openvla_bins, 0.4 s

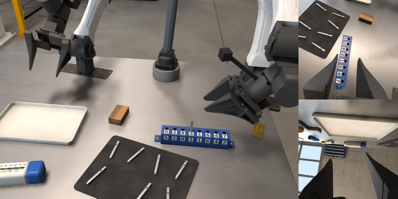R -313 -88 879, -19 93 -33, 96 24 14, 75. L 148 7 732, -70 54 48, 12 -57 81, 45. Camera 561, 1 -82 -58

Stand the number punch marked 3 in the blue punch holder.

done
